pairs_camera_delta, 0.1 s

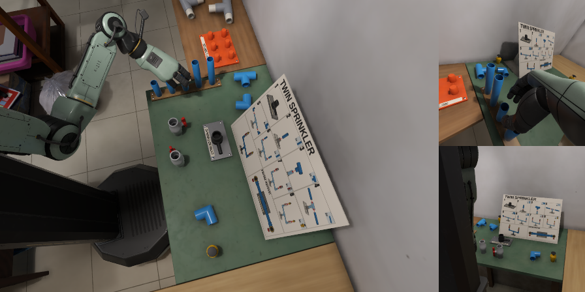R -150 -258 861, 22 10 97, 78 57 -23, 42, tips 20 26 149, 31 87 150, 8 87 149, -13 49 80. Base. Camera 821, -2 -35 -94

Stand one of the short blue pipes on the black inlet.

position x=+7 y=+2 z=+17 grip=-7 thumb thumb_x=+0 thumb_y=+8 thumb_z=-1 index index_x=+0 index_y=-4 index_z=+0 middle middle_x=+0 middle_y=-3 middle_z=+0 ring ring_x=+0 ring_y=+0 ring_z=+0
